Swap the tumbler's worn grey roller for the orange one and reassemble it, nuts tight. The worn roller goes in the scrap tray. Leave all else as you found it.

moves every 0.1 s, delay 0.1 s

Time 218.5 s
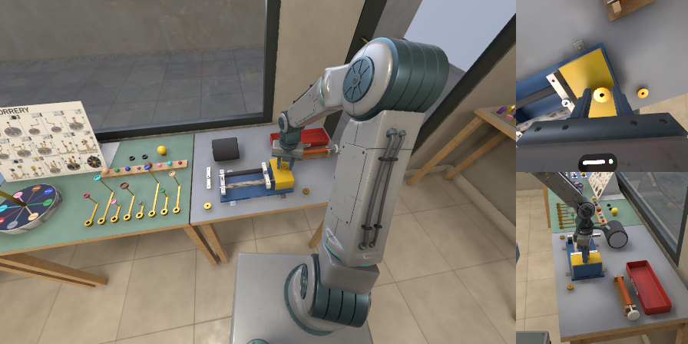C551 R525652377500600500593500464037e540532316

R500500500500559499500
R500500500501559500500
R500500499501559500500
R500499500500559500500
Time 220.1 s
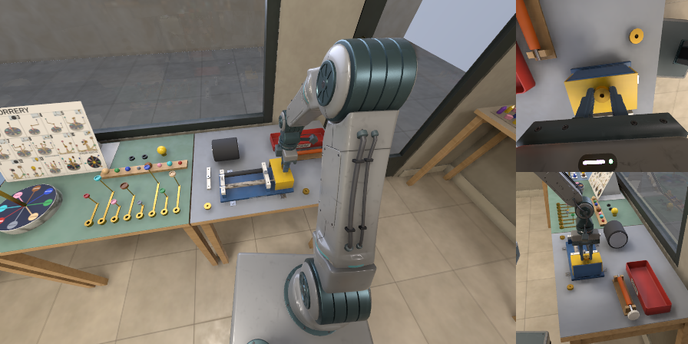C551 R525652378500600500535500406026e535531316

R500500499499441500500
R500500499499441500500e520503503
R500500499499440500500
R500500499499441500500
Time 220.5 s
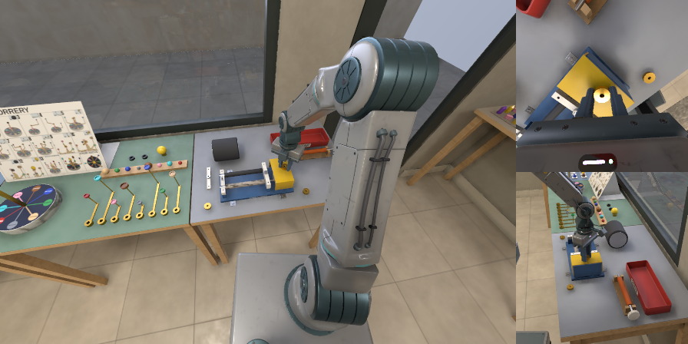C551 R525652378500600501595500469026e543532316

R500500499499441500500
R500500499499441500500
R500500499499441500500
R500500499499441500500
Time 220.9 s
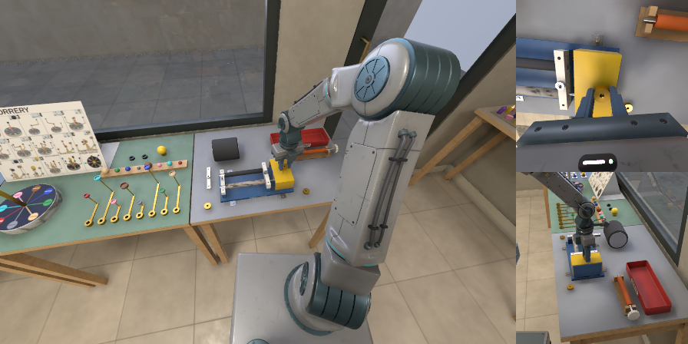C551 R525652378500600501584500555026e550534317

R500500499499441500500
R500500499499441500500e523508504
R500500499500440500500
R500500499500440500500
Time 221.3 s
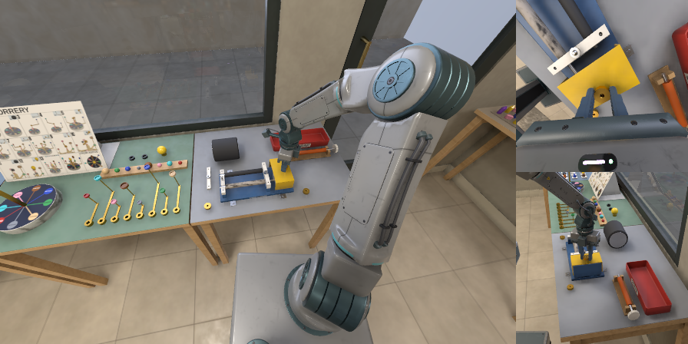C551 R525652378500600500509500600026e559537319

R500499499499441500500
R499499499499441500500
R500499500500441501500
R500499500500445501500e525514504
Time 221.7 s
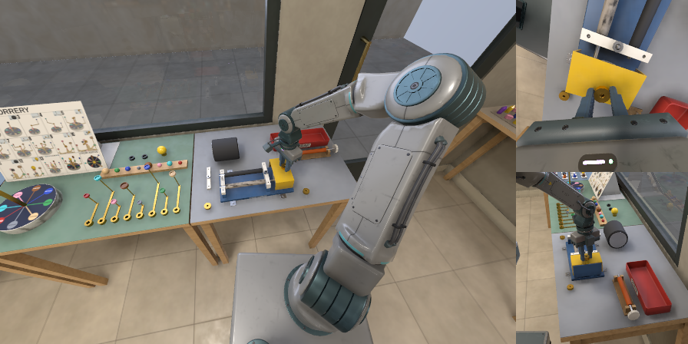C551 R525651378501600500428501569026e569541321

R500499500500466500500
R500499500500488500500
hold
hold
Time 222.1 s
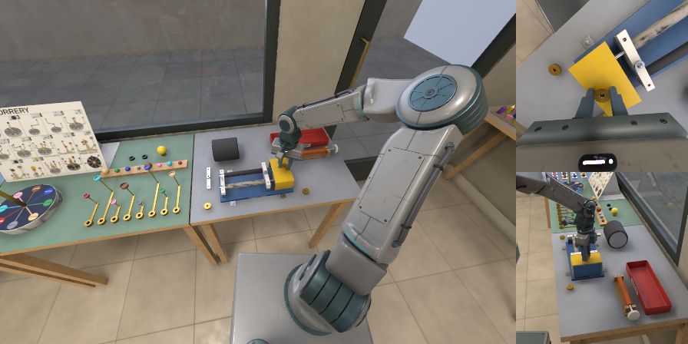C551 R525651378500600500406500534026e573544321

R500495500500508500500
R502489499500515500500
R513488495500521500500
R527492491500526500500
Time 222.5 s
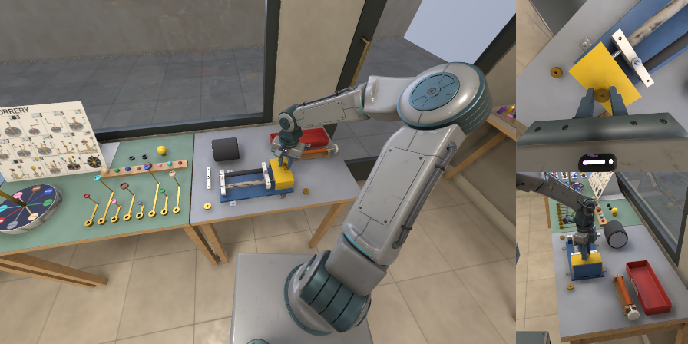C551 R526648377500600500412500547026e572540317

R538503487500528500500
R544513486500528500500
R545520485499527500500
R545523485500527500500
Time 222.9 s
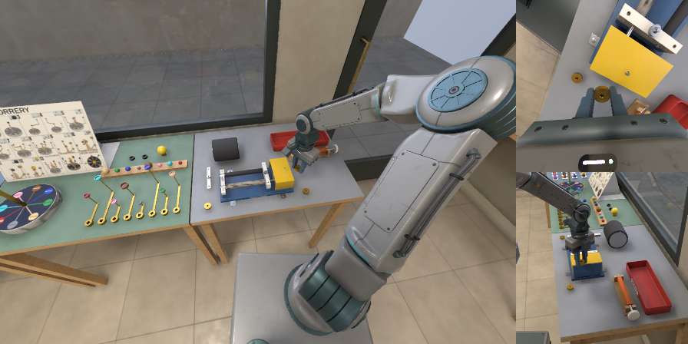C551 R543651372500600500439500579026e574537310

R543526486500527499500
R540528487500527499500
R532530489500527500500
R523529492500527500500e507510510
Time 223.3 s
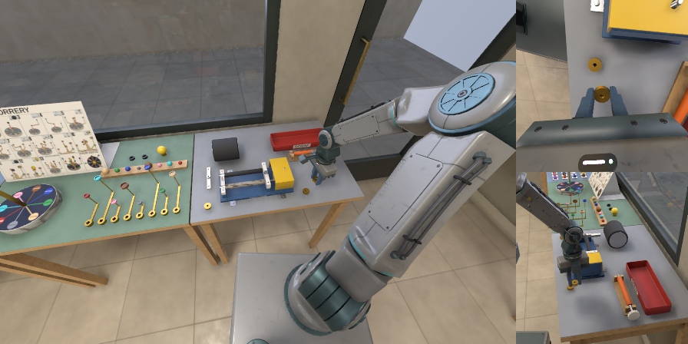C551 R561663366500600500476500597026e578539310

R511522496500523499500e502508512
R503515499500517499500e497505511
R500509500500510499500
R500506500500503500500
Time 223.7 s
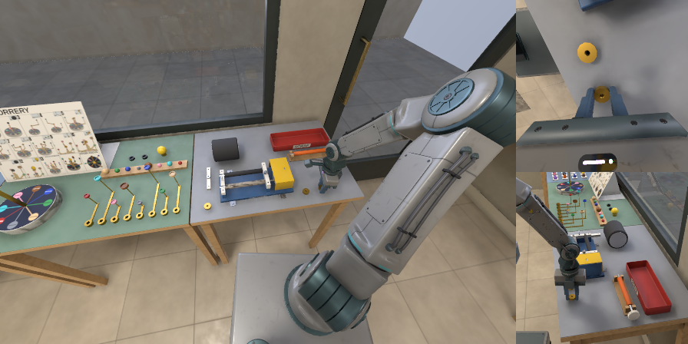C551 R566672364500600500507500600026e578542315

R500503500
hold
hold
R500500500500500500500
hold
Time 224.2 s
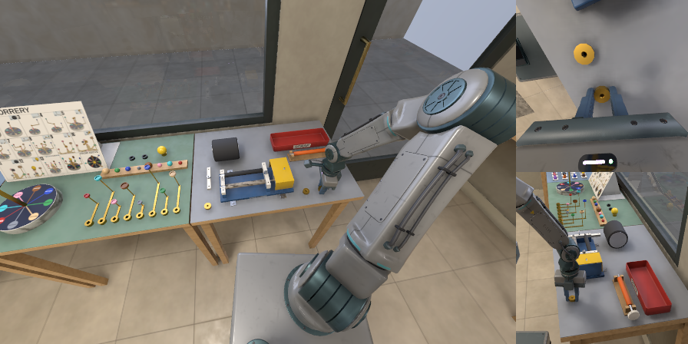C551 R566672365501600500509500600026e578542315

hold
hold
R500500500500500500540
R500500500500500500540
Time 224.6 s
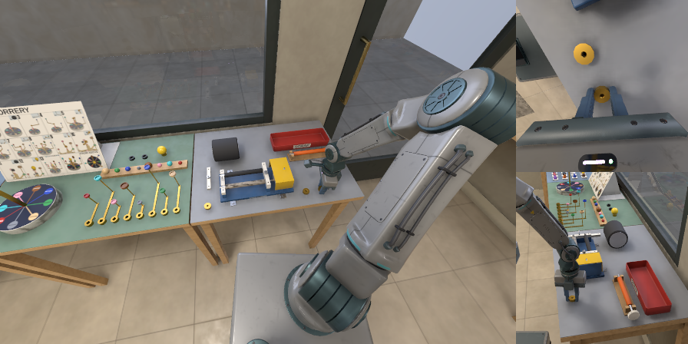C551 R566672364501600500509500600038e578542315

R500500500500500500540
R500500500500500500519
hold
hold
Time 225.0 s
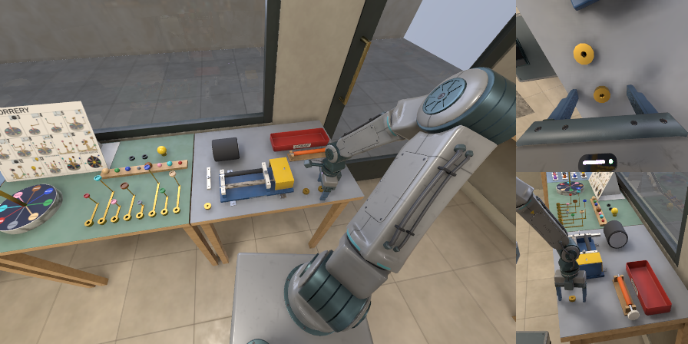C551 R566672364501600500509500600085e578542315

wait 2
R500498500
R499495500
R499490500
R499485500500501500500
R494477502500508500500
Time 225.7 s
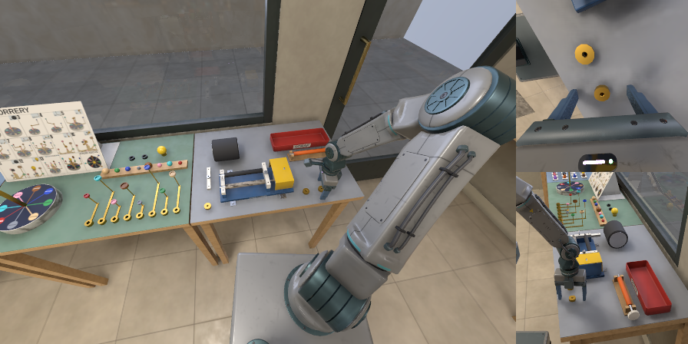C551 R565669364501600500509500600085e577540312

R485471505500516500500
R475469507500525500500
R468471510500531500500
R463474511500533500500
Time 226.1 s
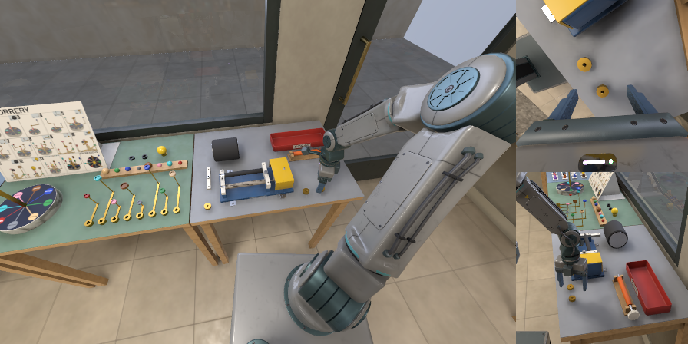C551 R558657367501600500537499593085e567533308

R461477512500532500500
R460481512500532500500
R458484513500533501500
R457488513500533501500
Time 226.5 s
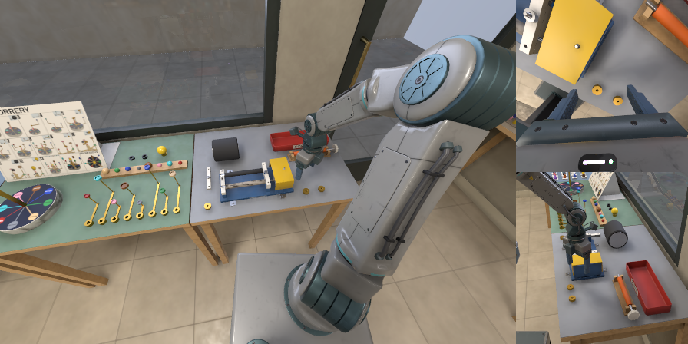C551 R540647372501600500577499564085e554529309

R458493512500532500500
R466504510500528500500
R477513507500521500500
R489515504500512500500
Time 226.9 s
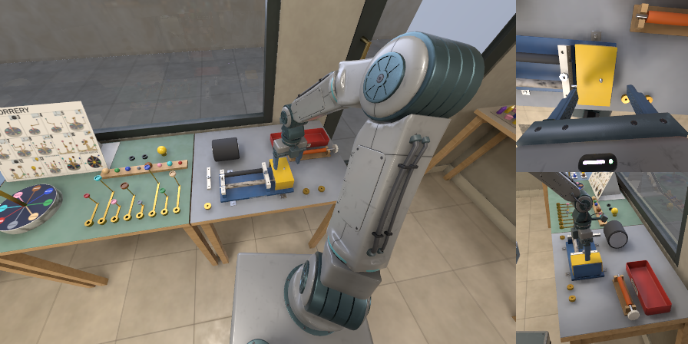C551 R524647377500600500597500524085e546531315

R497511501
hold
hold
R500500500
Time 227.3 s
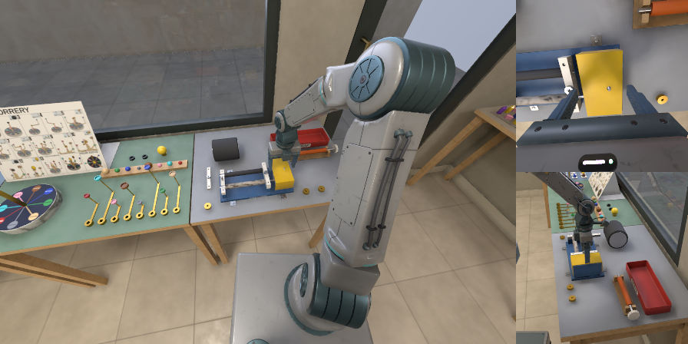C551 R522650377500600500598500518085e545532316

hold
R500501500
R500504500
R500508500e504504506
R500508500
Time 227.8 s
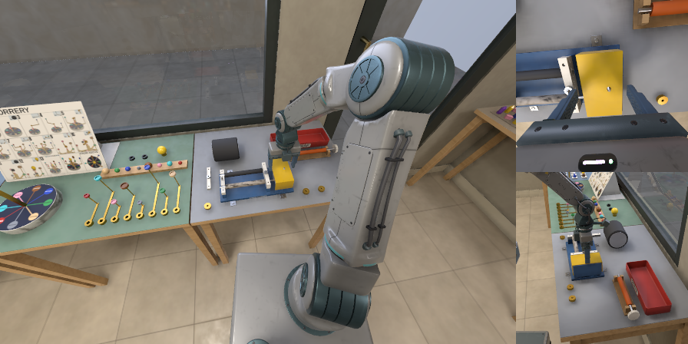C551 R522652377500600500598500518085e546533318

R501506500
R500503500
hold
hold
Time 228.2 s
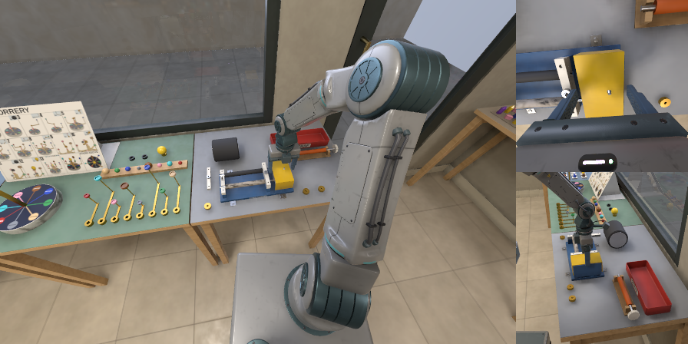C551 R522654377500600500598500518085e546534319

hold
R500500500500500500477
hold
hold
hold
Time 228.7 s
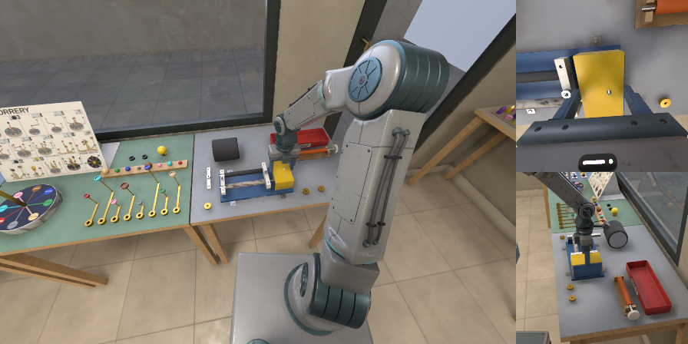C551 R522654377500600500598500518074e546534319

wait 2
R500494500
R500487500
R500478500
R500471500
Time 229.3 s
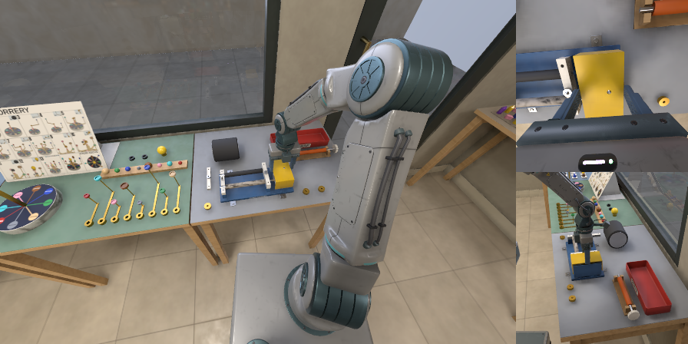C551 R522650377500600500598500518074e546532316

R500461501
R503457501
R515466505
R529481511
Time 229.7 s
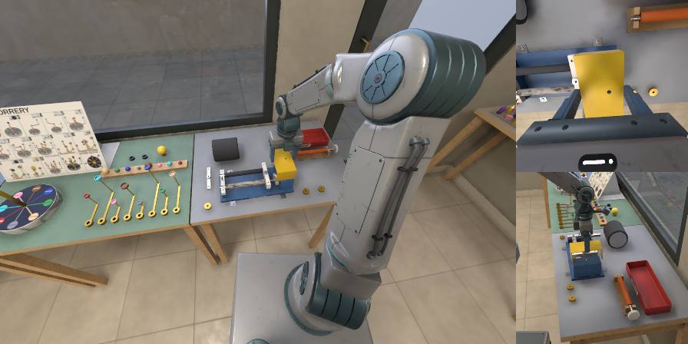C551 R523634378500600500598499518074e546527307

R537499515
R539512515
R536522514
R532529512
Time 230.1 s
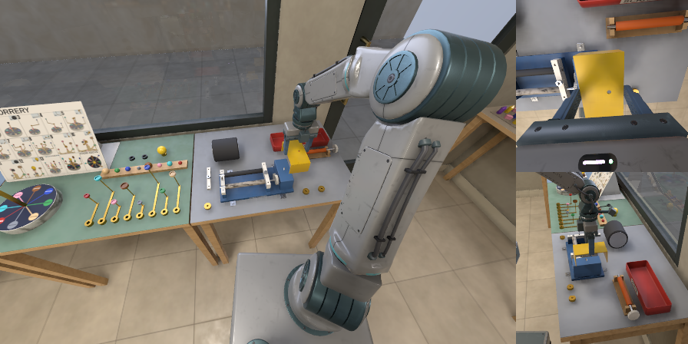C551 R539635384500600500598500518074e552530311

R525534509500501500500
R519537507
R511536504
R505532502
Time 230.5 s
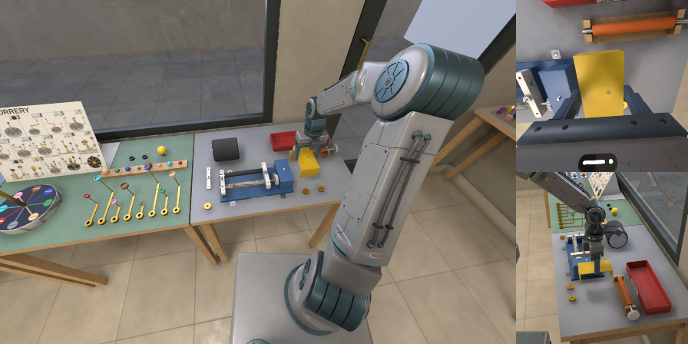C551 R549650388500600500599500517074e558538321

R501523500e507511512
R501515499e506507507
R501509499e502504504
R499506500
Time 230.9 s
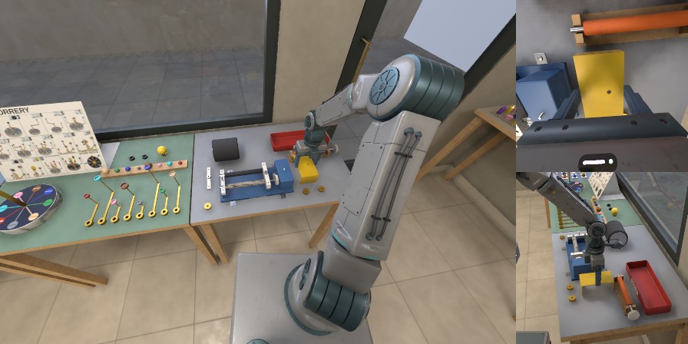C551 R550660388500600500599500517074e559541325

hold
hold
R500500500
hold
hold
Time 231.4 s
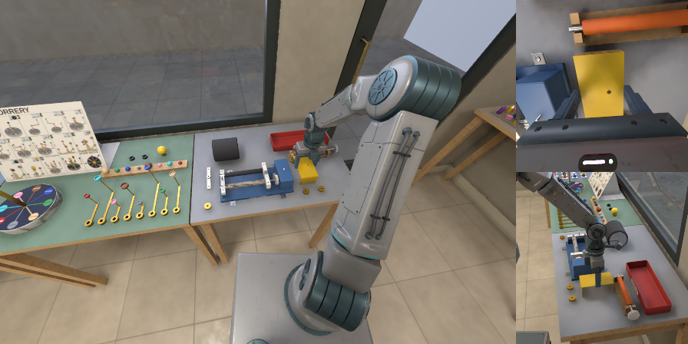C551 R550660388500600500599500517074e559541325

hold
hold
hold
hold
hold
R500500500500500500511
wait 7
R500495500
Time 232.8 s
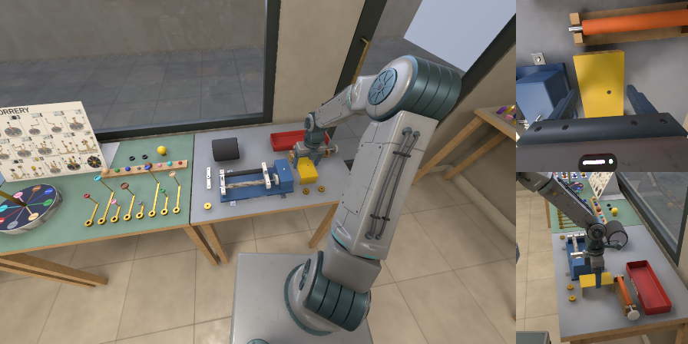C551 R550660388500600500599500517085e559541325

R499489500
R496480499
R490473497
R479471494
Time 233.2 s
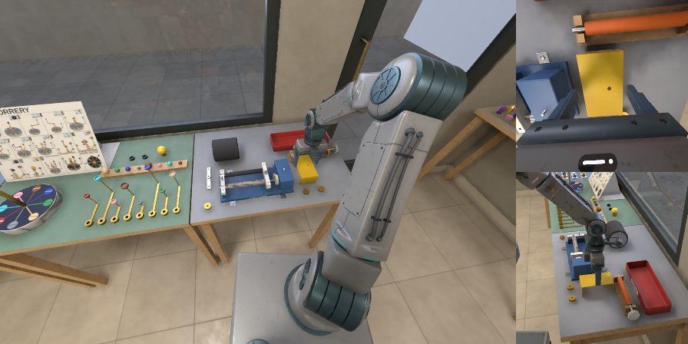C551 R549654388500600500599500517085e557537320

R468474491
R461482489
R458489488
R457495488
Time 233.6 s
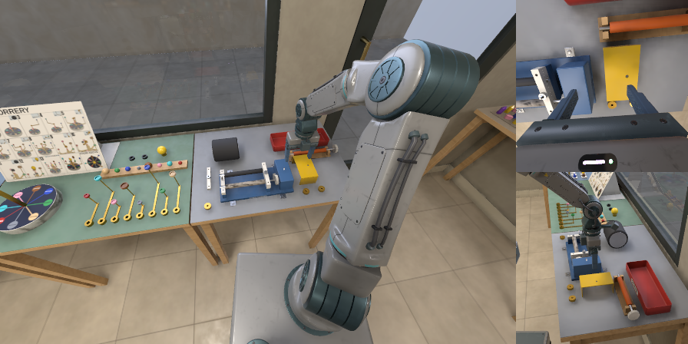C551 R534644384500600500599500517085e550532315

R456500487
R456504487
R458508488
R466512491
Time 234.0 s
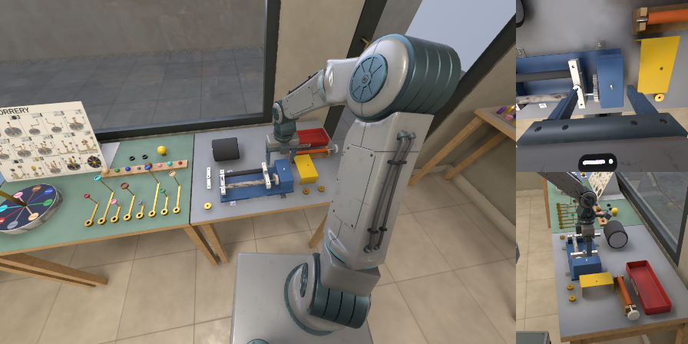C551 R515645378501600500599500517085e541531315

R475515493
R487514496
R496510499
R500505500
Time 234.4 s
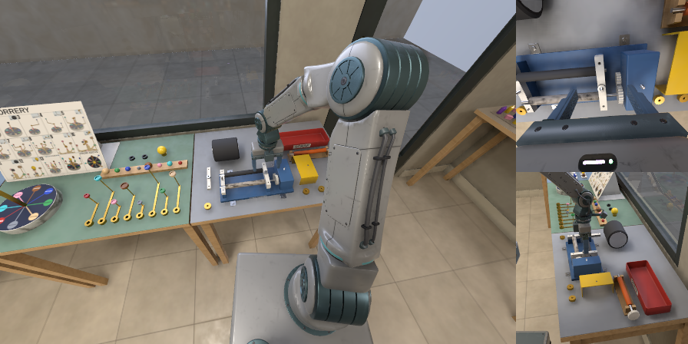C551 R506650375500600500599500517085e538533319

hold
hold
R501500500500500500460
R501500500500500500460
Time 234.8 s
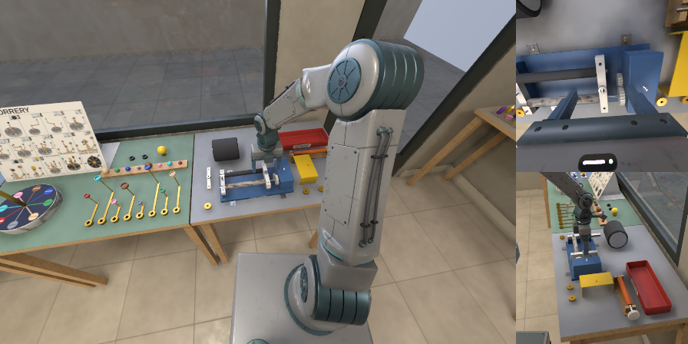C551 R506651375500600500599500517074e538533319

R500500500500500500460
R500500500500500500487
R500501500
R501509501
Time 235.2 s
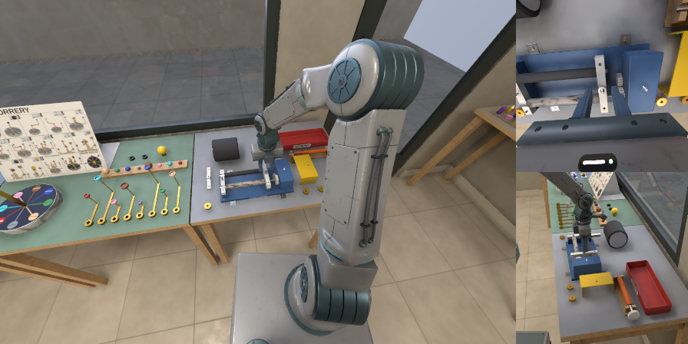C551 R506652375500600500599500517033e538533319

R501517501e503508511
R500517500
R500512500
hold
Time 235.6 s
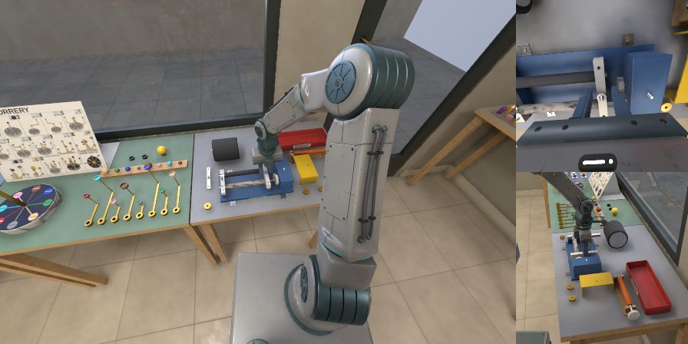C551 R506658376500600500599500517033e538536323

R500502500
hold
hold
R500499500500500501468
hold
